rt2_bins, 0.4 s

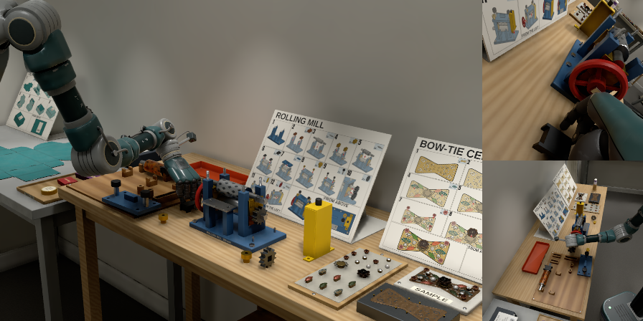R 393 -435 13, -1 -1 -100, -61 -79 1, 27, tips 15 18 124, 15 76 125, 6 44 75, -10 40 66, -21 39 59. Base. Camera -1207 -813 648, 95 13 -29, 14 -99 0

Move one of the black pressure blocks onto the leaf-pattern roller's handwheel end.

0 128 128 128 128 128 128 207 128 134 128 128 123 128 128 128 128 128 128 128 128 128 128 128 128 128
